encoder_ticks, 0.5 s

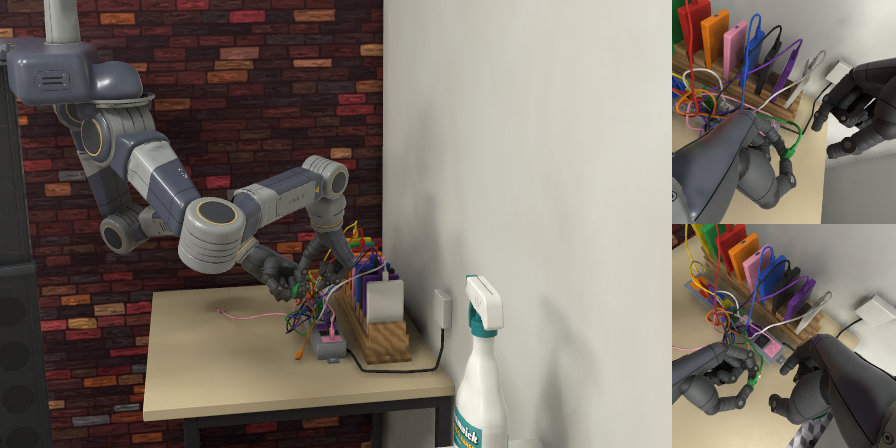R joints 69 65 -88 98 76 -79 34, 428 -233 183, -45 31 -84, 89 6 -46, 17, tips 15 25 124, 15 69 125, 6 44 75, -10 40 66, -22 39 59. L joints -3 18 -59 91 -3 -53 108, 403 -197 133, 0 -83 -56, -92 -22 32, 0, tips 18 -36 107, 20 -53 108, 6 -45 62, -10 -43 56, -22 -42 51. Torso joints 673. Base. Camera -204 -1754 739, 40 88 -26, 91 -41 -1
2829,2793,1051,3163,2908,1152,2438,17,15,25,124,15,69,125,6,44,75,-10,40,66,-22,39,59,2010,2255,1381,3078,2013,1445,3278,0,18,-36,107,20,-53,108,6,-45,62,-10,-43,56,-22,-42,51,673,0,0,2048

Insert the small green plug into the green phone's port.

2816,2746,1010,3193,2863,1188,2414,11,15,29,124,15,64,125,6,44,74,-10,40,66,-21,40,59,2010,2256,1381,3078,2013,1445,3279,0,19,-41,105,20,-48,105,6,-45,62,-10,-43,55,-21,-41,51,673,0,0,2048
